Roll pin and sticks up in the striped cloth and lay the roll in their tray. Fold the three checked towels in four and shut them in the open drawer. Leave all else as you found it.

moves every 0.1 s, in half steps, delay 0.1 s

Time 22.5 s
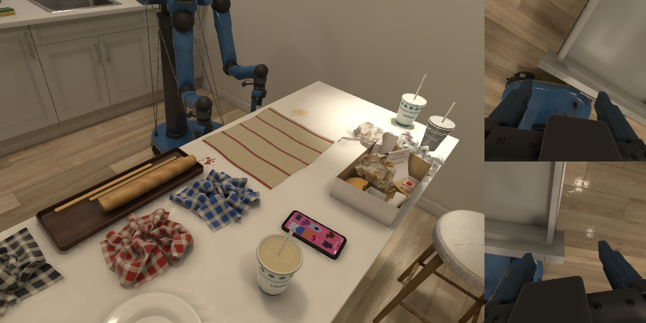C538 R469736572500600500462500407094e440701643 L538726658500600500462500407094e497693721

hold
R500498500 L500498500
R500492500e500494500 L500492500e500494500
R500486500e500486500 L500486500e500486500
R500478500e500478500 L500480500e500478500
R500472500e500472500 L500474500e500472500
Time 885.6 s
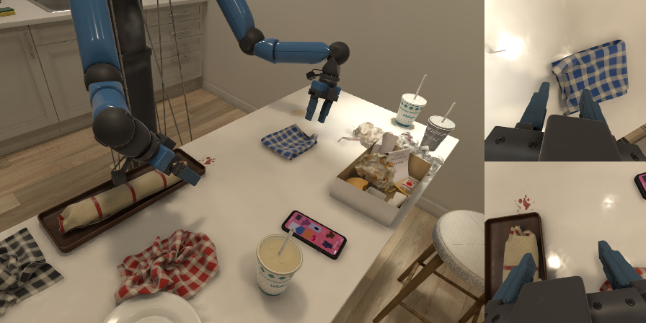C538 R473632401547578541573491432094e413599449 L575640491485594470406476474046e514595547

L493492484505528484500
L493492484505530486500
L491494484505530488500
L491494484505530490500
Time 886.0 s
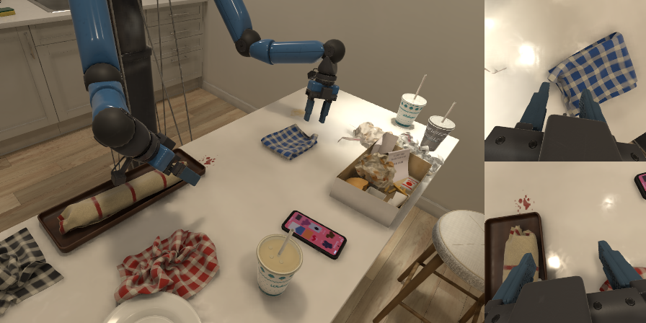C538 R473632401547578541573491432094e413599449 L573639487493597477400492497046e511595543

L491494484505532490500
L491494484505532490500
L491494484505530488500
L491494484505530488500
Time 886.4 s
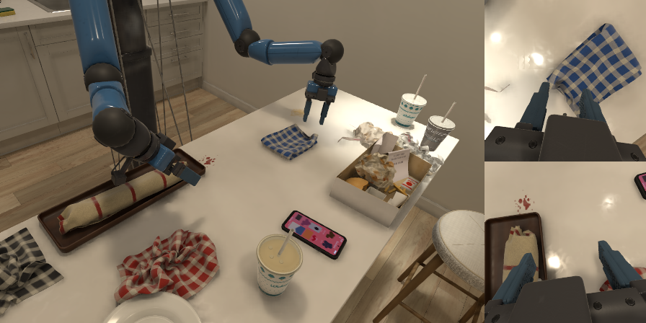C538 R473632401547578541573491432094e413599449 L571637483496598482402499521046e510595540

L489496485505532490500
L489496485505532490500
L489496483505530490500
L491496482505530490500
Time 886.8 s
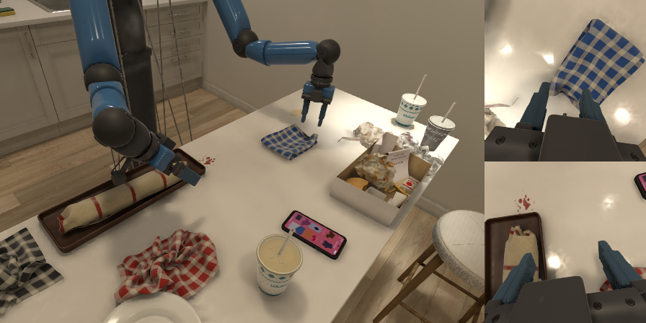C538 R473632401547578541573491432094e413599449 L569637480500599487410506544046e509594537

L489496483505532490500
L489498485505532488500
L489498485503530488500
L491498486504524492500
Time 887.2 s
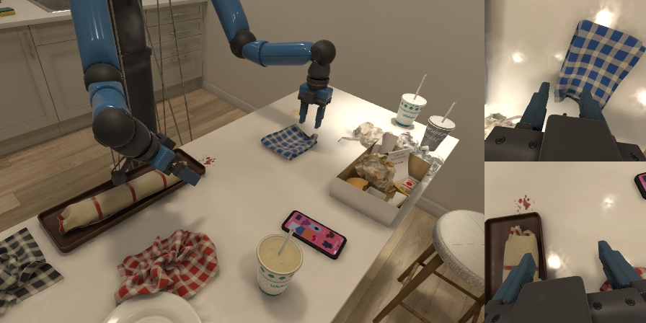C538 R473632401547578541573491432094e413599449 L567636476506599490424511564046e506595535

L493498490504516494500
L496500496502508496500
hold
hold
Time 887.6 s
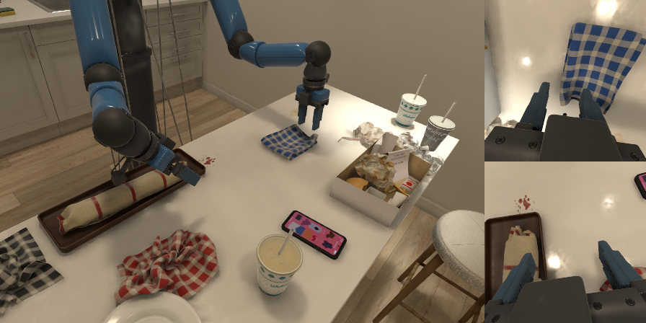C538 R473632401547578541573491432094e413599449 L565636474509599491432513572046e505595535

hold
L498514496502500504500
L497530490506502508500
L497544486509502510500
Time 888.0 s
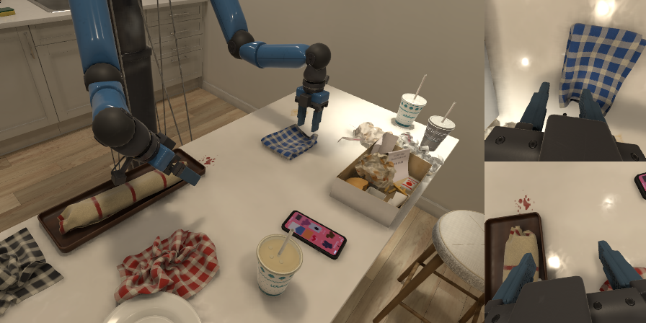C538 R472632401547578541573491432094e413599449 L565639473506600494432509573046e506593533

L495552486511500511500
L495554490511500511500
L498548496511500509500
L496542500508500508500
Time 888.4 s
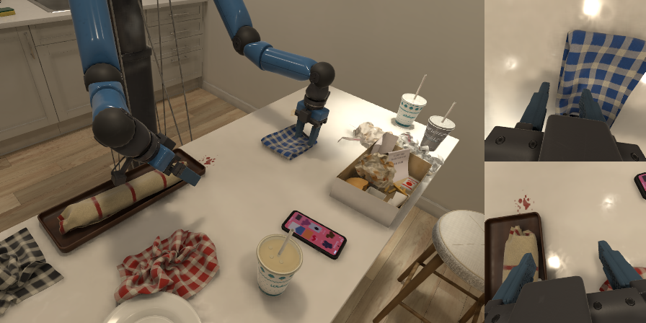C538 R473632401547578541573491432094e413599449 L564651471498600502432497573046e511587527

L496536502506500506500
L498526502504500504500
L500516502502500502500
L500508500
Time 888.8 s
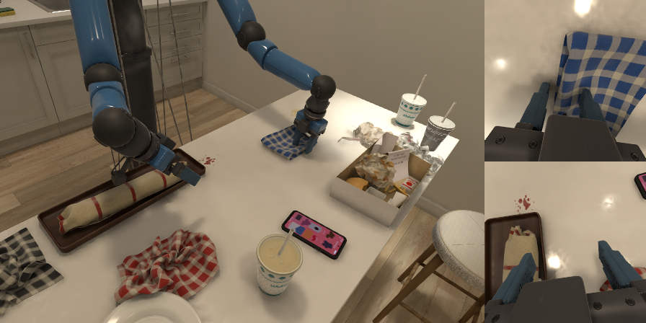C538 R473632401547578541573491432094e413599449 L564657471494600506432492573046e513583524

hold
hold
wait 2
L500502502
L500506502
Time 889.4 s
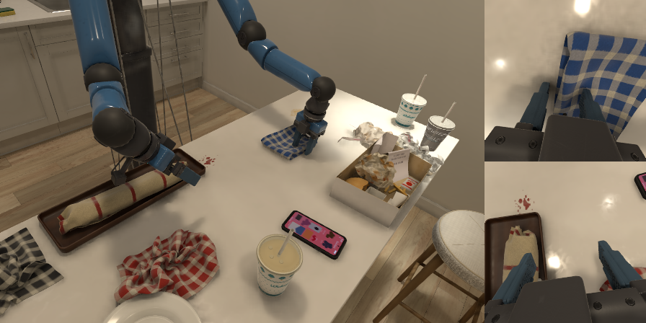C538 R473632401547578541573491432094e413599449 L564658471494600506432492573046e513583524

L498510502
L498510500
L500510500
L498514500
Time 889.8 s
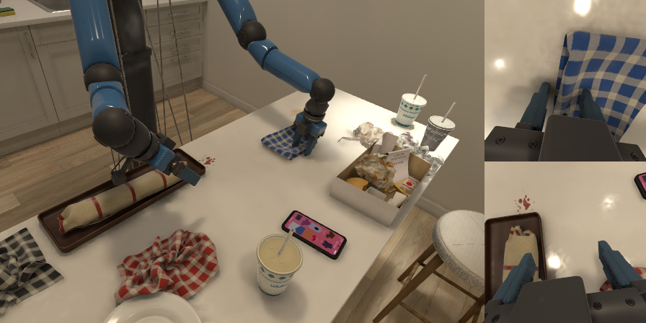C538 R472632401547578541573491432094e413599449 L564659471495600506432492573045e513583524

L498516502500500502494
hold
L498514502
L498514502502500502504
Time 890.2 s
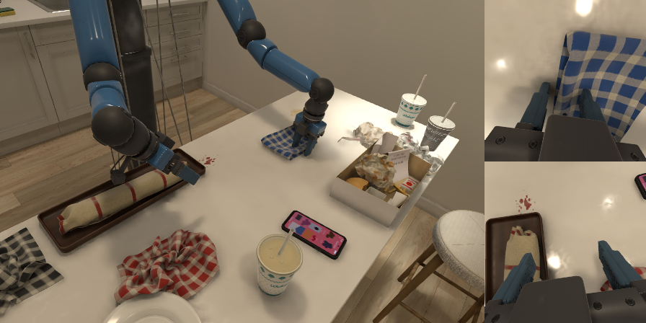C538 R472631401547578541573491432094e413599449 L564659471495600505432493573045e513583524

L498512502
hold
L496512504502500504493
L494512506
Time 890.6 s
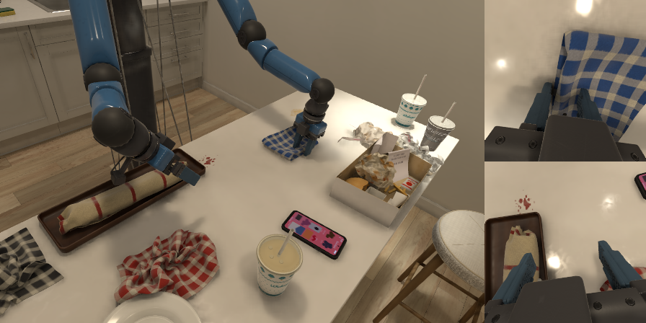C538 R472632401547578541573491432094e413599449 L564659471495600505432493573040e514582524

L492512508502500502492
L490512509
L491510511502500504492
L491512511
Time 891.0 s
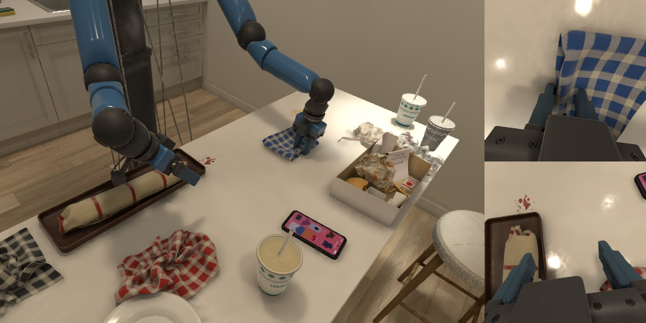C538 R472632401547578541573491432094e413599449 L564659471495600506432492573027e513584525

L492512508500500500492
L492512508
L494514506500500502492
L494514506
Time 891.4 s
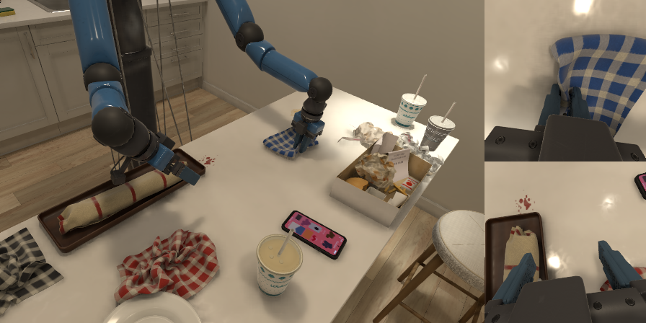C538 R472631401547578541573491432094e413599449 L563659473495600505432493573017e512585526

L494514506500500500496
L492512508
L492514508
L492514508
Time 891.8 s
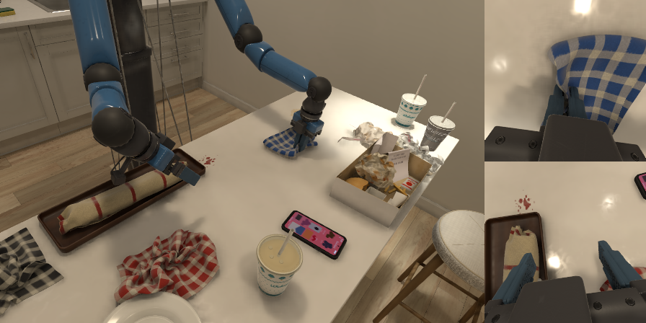C538 R472632401547578541573491432094e413599449 L562659473495600505432493573010e511587527

L492514508502500502496
hold
hold
L496514506
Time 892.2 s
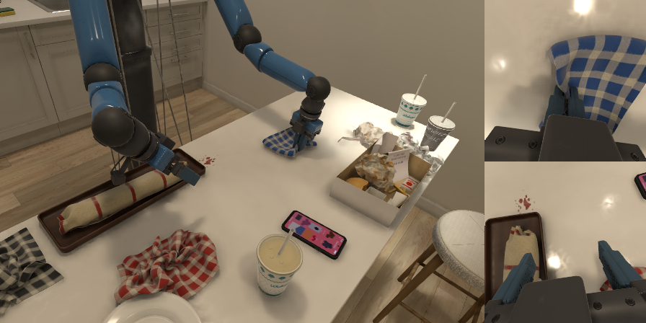C538 R472632401547578541573491432094e413599449 L561659474495600505432492573009e510587527

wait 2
L498496504498500500500
L496488506498500498500
L494474506496500496500
L492458506494500494497
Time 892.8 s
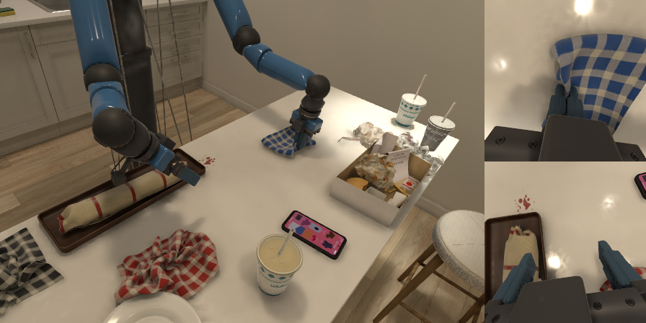C538 R473632401547578541573491432094e413599449 L561657475496600504432494573006e508591530

L492452508492498492500
L491454511492498492500
L489456515492498492500
L487458517491498490500
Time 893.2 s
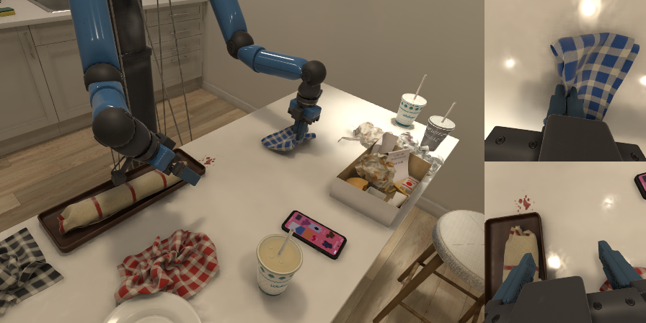C538 R472632401547578541573491432094e413599449 L559647476501600498431503572005e502597536

L485460521491498490500
L481460523491498490500
L483460525491498490500
L483460525492496492500
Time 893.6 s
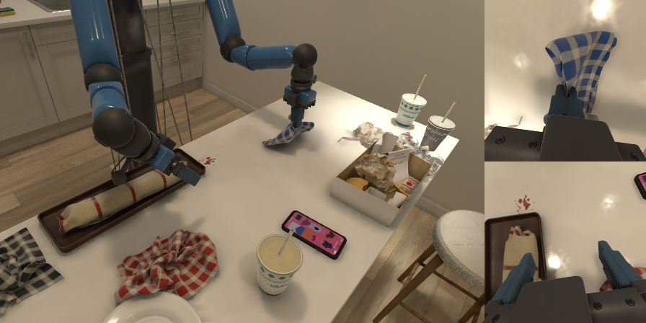C538 R473632401547578541573491432094e413599449 L556638481509599491431513571005e496602543

L485462527492494492500
L487464525492494492500
L491472521494496492500
L495480516494496494500
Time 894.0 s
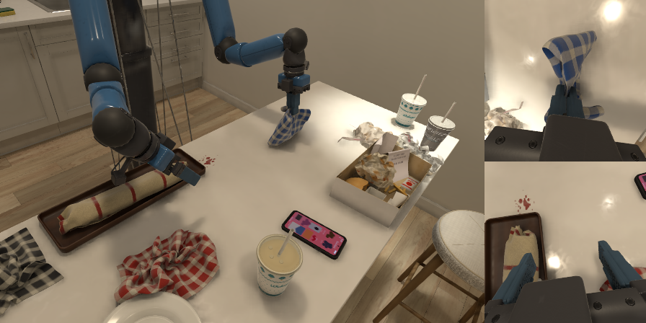C538 R472632401547578541573491432094e413599449 L552630487516598485429522567005e492606548

L496490508
L498498502500500500500
L500500500
hold
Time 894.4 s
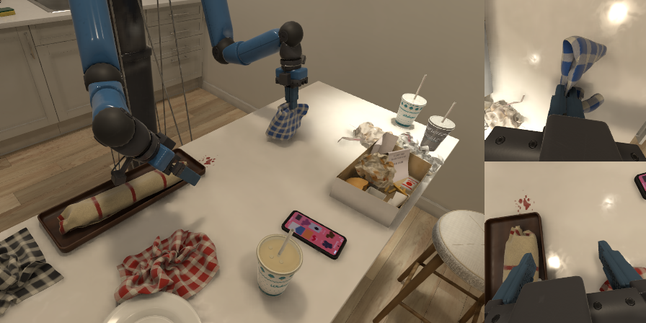C538 R472632401547578541573491432094e413599449 L552628488518597483429525566005e491606549

hold
hold
hold
hold
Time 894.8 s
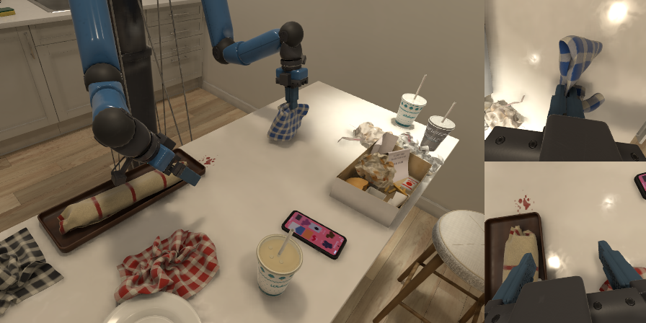C538 R473632401547578541573491432094e413599449 L552628488518597483429524566005e491606549

hold
hold
hold
hold
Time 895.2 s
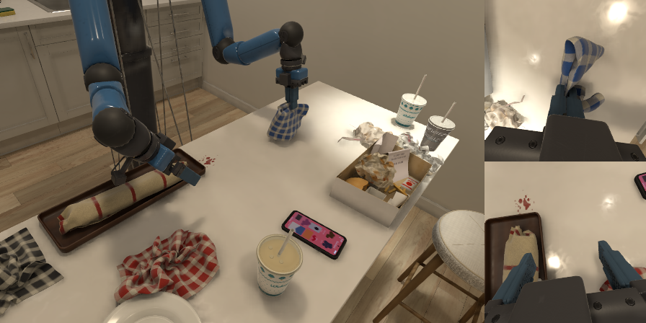C538 R473632401547578541573491432094e413599449 L552628488518597483429524566005e491606549

hold
hold
hold
hold
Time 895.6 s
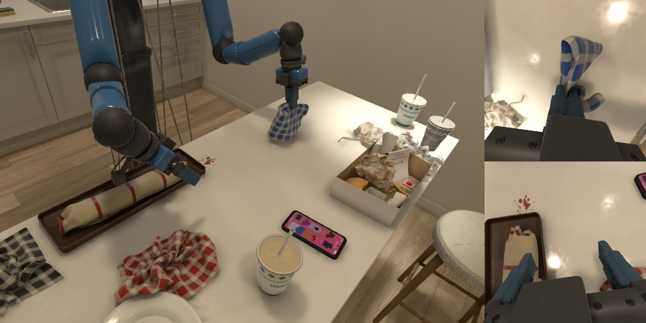C538 R473632401547578541573491432094e413599449 L552628488518597483429524566005e491606549

hold
R500494500498502500500 L505498516500496500500
R500490500498502498500 L510496534500492498500
R502484498498504498500 L515496553498488498500
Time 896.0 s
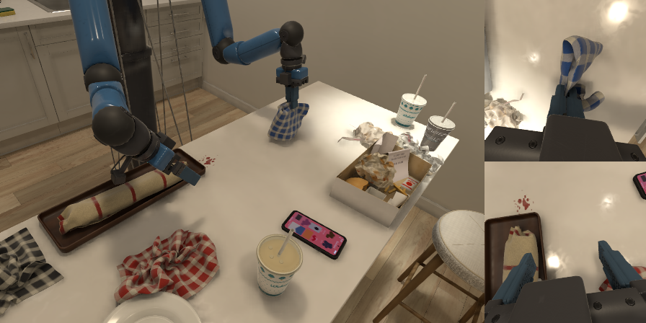C538 R473631400548578540572491432094e413599449 L553628490518597483427525564005e491606550

R502478498496506496500 L518496569498484498500
R502476498494506496500 L516496575498482498500
R502478498496504496500 L516494575500482498500
R502478496496504496500 L516496573500484498500
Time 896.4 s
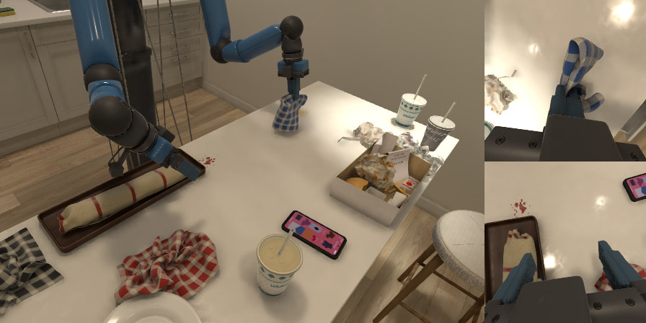C538 R473626400551578535569486429094e413600451 L557627507522596484420527553005e488609558

R502478494496506496500 L514498573500484498500
R502478496496506496500 L512498573498482498500
R502478498496506496500 L508498574498482498500
R502478498496506496500 L508498574500480498500
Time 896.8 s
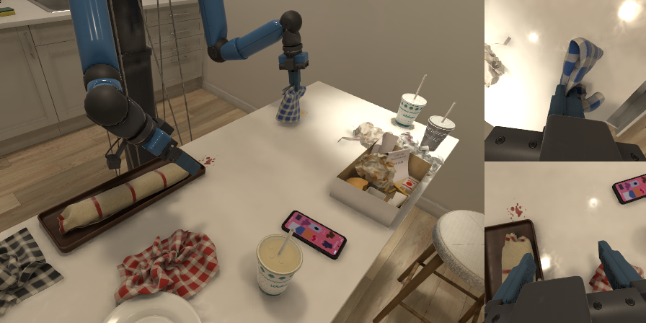C538 R474621399555578530565482427094e412600451 L559626523525596486414529542005e484611564

R502478496496506496500 L506500574500478498500
R502478496496506496500 L506500576500478498500
R502478496496506496500 L506500578500476498500
R502478496496506496500 L504502578500474498500
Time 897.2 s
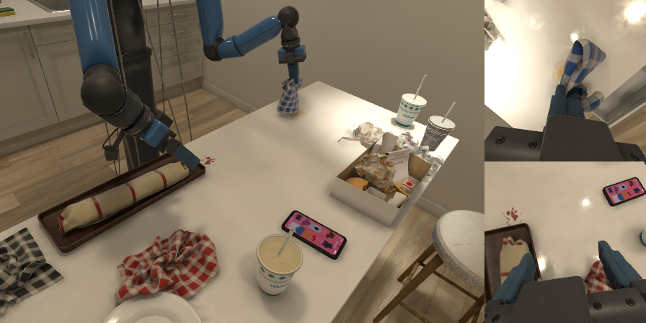C538 R474616398558577524561478424094e411601452 L561626540529595490408530526005e480612569

R502476496496504496500 L502502578500474496500
R500476498496504496500 L500502580500474498500
R500478498496506496500 L498500580500474498500
R502478498494506496500 L494502578500476498500
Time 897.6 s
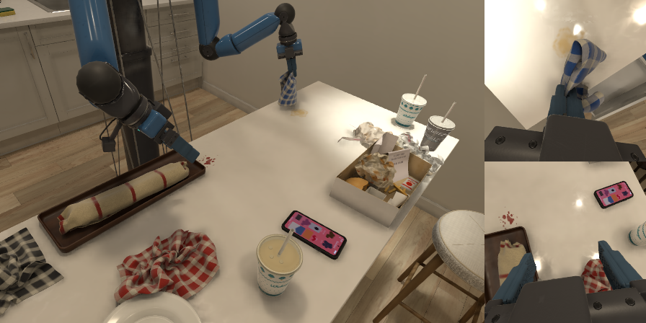C538 R474611397561576519558473423094e411601452 L561627558532595495406532507005e475612572

R502478498496506498500 L492502575500476498500
R500478498496506498500 L490504573500474498500
R500478496496506496500 L488504571500474498500
R500478496496506496500 L482506569498474500500
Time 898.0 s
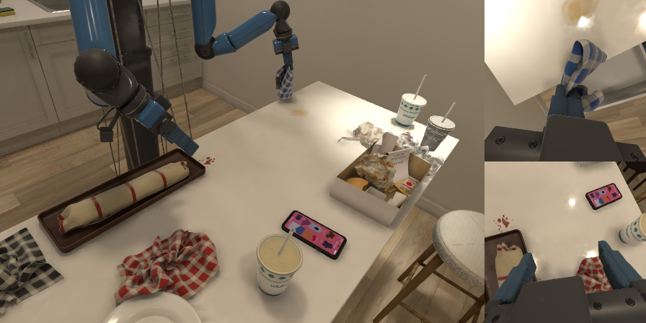C538 R474607396564576514553469421094e411601453 L559628574534594500406534489005e470613573

R500476498498506496500 L476510569498472504500
R500476500498506496500 L470516572496470506500
R500478498498506496500 L466524574496470506500
R500478498498506496500 L464534572496470508500
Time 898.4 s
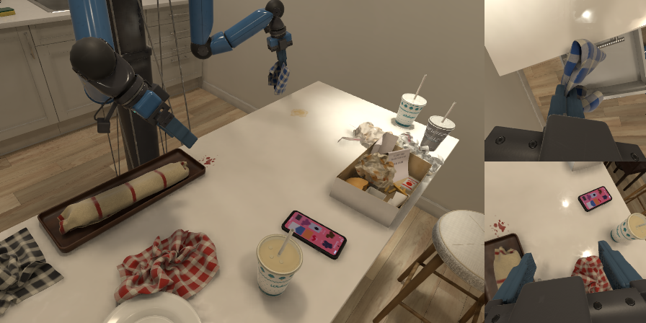C538 R474602396566574509549466419094e410601453 L552631590530595504410530468005e466613573

R500476498498506496500 L464538568496468508500
R500478498498506496500 L467542556498468508500
R500478496498506496500 L474546541498470508500
R500478496498506498500 L481550525496474508500
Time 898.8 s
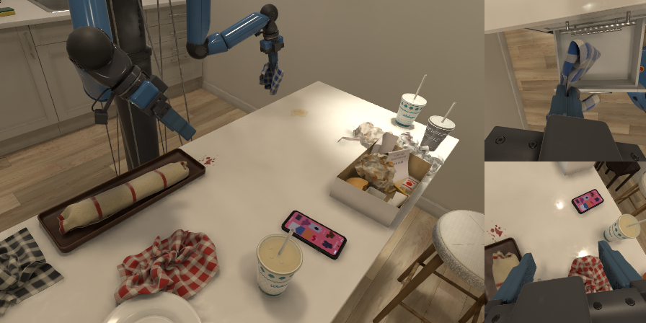C538 R474597396569572505544464418094e410601453 L545641602522597508419523446003e463613572

R500476498498508498500 L487554513494480508497
R500476498498508496500 L488562507492482508500
R500478498500506496500 L490572505492484508500
R500478498498506496500 L492578502492486508500
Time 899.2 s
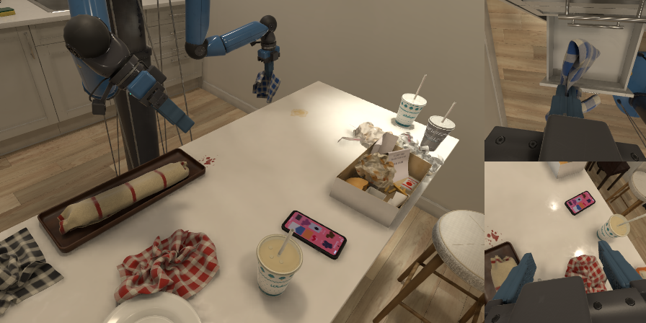C538 R474591395571571500538462416094e410601452 L543655604515599505426514434003e462613571

R500478498498506496500 L494578500492486508500
R500478498498506496500 L496576500494486508500
R500476498498506496500 L496576498494490506500
R500476498498506496500 L496574498496494504500
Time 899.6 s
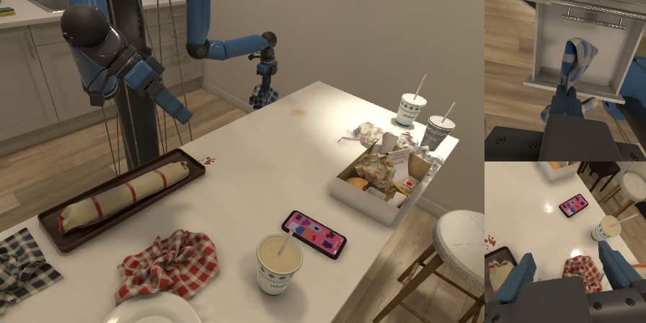C538 R474587394572569495533459415094e411601452 L542672604508600501432506427003e463613572

R500476498498506496500 L498572498498498504500
R498478496498506498500 L498572496
R500478496498506498500 L496568496500500502500
R500482498500506496500 L496556496500500502500
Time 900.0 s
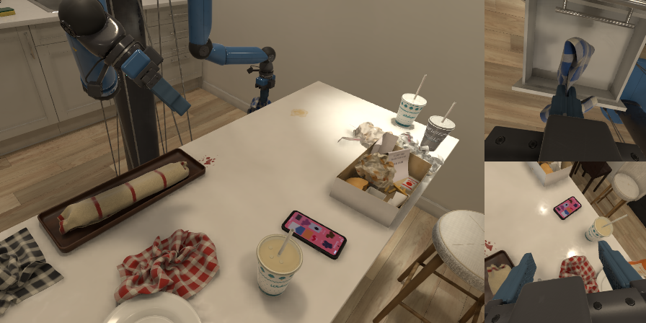C538 R474582394574567491528457414094e411600450 L541689604506600500432504426003e466613573

R500488500500504498500 L498540498
R500494500 L500520498
R500496500
hold
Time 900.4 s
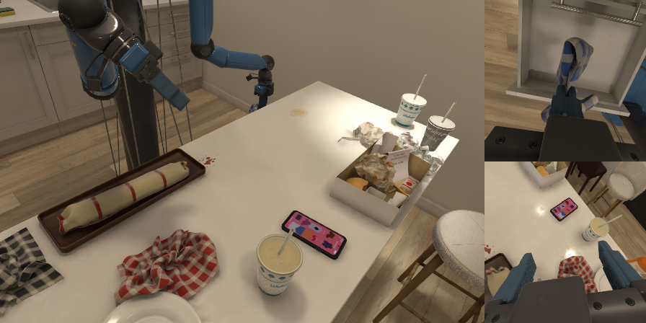C538 R474580394574567489526457414094e411600450 L541694603505600500432504426003e467613573

L498498500498500502500
hold
hold
hold
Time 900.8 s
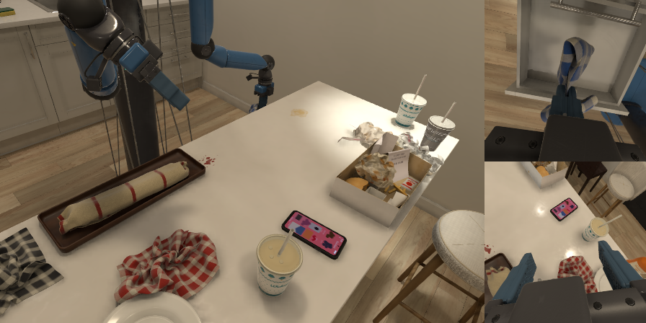C538 R474580394574566489526457414094e411600450 L541694603505600499432503426003e467613574

hold
R498504500 L500502500
R498512500e498514502 L500512500e500512500
R500522500e500526500 L500522500e498524500
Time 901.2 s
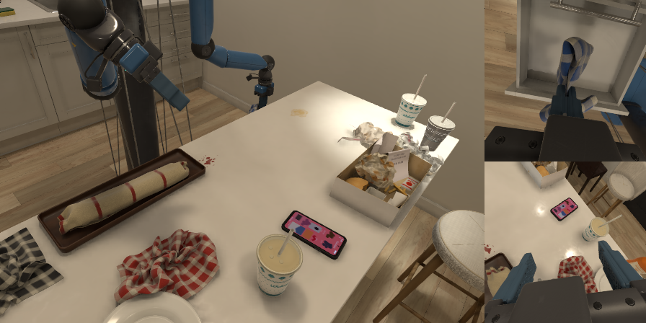C538 R474581394574566489526457414094e411601450 L541695603505600499432503426003e468614574

R500532500e500536500 L500532500e498536498
R500540500e498542502 L500542500e500540500
R500550500e496546508 L500550500e502542500
R500548500e498544506 L500548500e502540500
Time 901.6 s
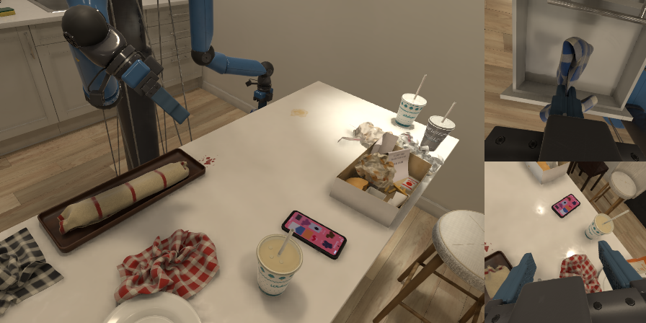C538 R474590394574566489526457414094e411610451 L541705603505600499432503426003e468622574

R500542500e498542504 L500542500e500540500
R500540500e500540502 L500540500e500540500
R500540500e500542502 L500540500e500540500
R500538500e500540500 L500538500e498540500
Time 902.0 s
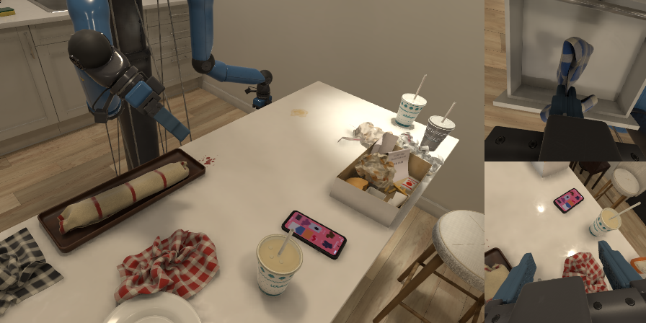C538 R474600394574566489526457414094e411619451 L541714603505600499432503426003e468631574

R500538500e500540500 L500538500e498540500
R500540500e500542502 L500540500e498540500
R500538500e500540500 L500538500e498540500
R500536500e500540500 L500536502e498540500
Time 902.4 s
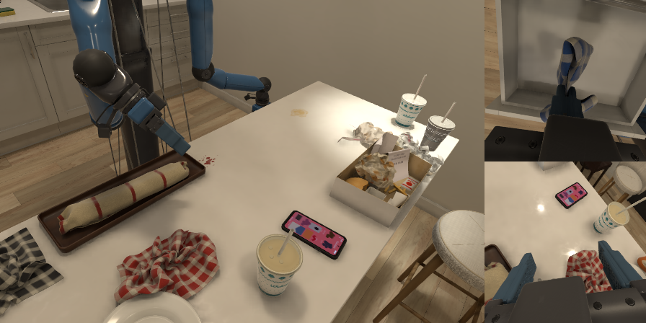C538 R474609394574566489526457414094e411628451 L541723603505600499432503426003e468640574

R500538500e500540500 L500538500e498540500
R500540500e498542502 L500542500e498540500
R500538500e500540502 L500540500e498540500
R500536500e500540500 L500536500e498540498
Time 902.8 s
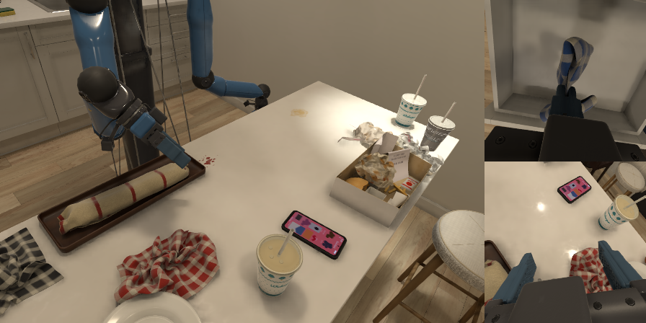C538 R474618394574566489526457414094e411636451 L541732603505600499432503427003e468649574

R500538500e500542500 L500538500e498540498
R498540500e498542502 L498540500e498542498
R498534500e500540498 L500534500e496540498
R500524500e502532494 L500522500e496536498
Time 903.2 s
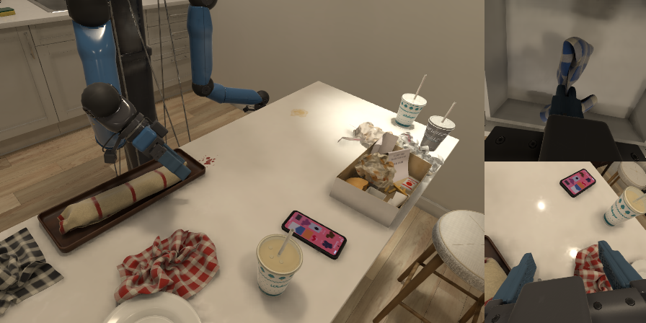C538 R474626394574566489526457414094e411645451 L541740603505600499432503426003e468658574

R500510500e502518496 L500510500e496520498
hold
hold
hold
